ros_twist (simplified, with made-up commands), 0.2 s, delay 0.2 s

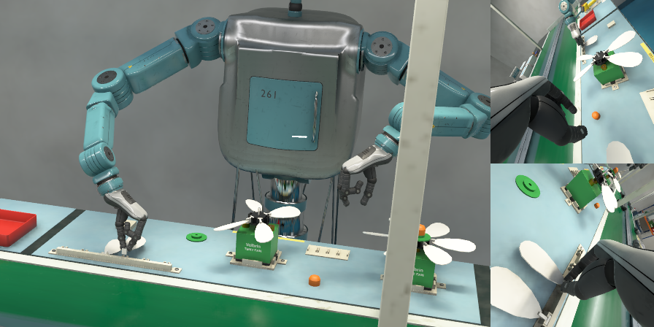R 489 -306 43, 19 -9 -98, 2 100 -9, 0, tips 15 39 125, 16 54 126, 7 43 66. L 407 232 203, 1 0 -100, -47 88 0, 16, tips 15 -25 124, 16 -68 125, 7 -44 74. Base. Camera 2046 339 810, -93 -21 -31, -24 97 5

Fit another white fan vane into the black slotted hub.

right_twist: {linear: {x: -0.061, y: 0.142, z: 0.102}, angular: {x: 0.07, y: 0.19, z: 0.63}}
right_gripper: {position: 0.000}
right_thumb: {thumb_x: 0.000, thumb_y: 0.000, thumb_z: 0.000}
right_index: {index_x: 0.000, index_y: 0.000, index_z: 0.000}
right_middle: {middle_x: 0.000, middle_y: 0.000, middle_z: 0.000}
left_twist: {linear: {x: 0.000, y: 0.000, z: 0.000}, angular: {x: 0.00, y: 0.00, z: 0.00}}
left_gripper: {position: 0.015}
left_thumb: {thumb_x: 0.000, thumb_y: 0.000, thumb_z: 0.000}
left_index: {index_x: 0.000, index_y: 0.000, index_z: 0.000}
left_middle: {middle_x: 0.000, middle_y: 0.000, middle_z: 0.000}
cmd_vel: {linear: {x: 0.000, y: 0.000}, angular: {z: 0.00}}
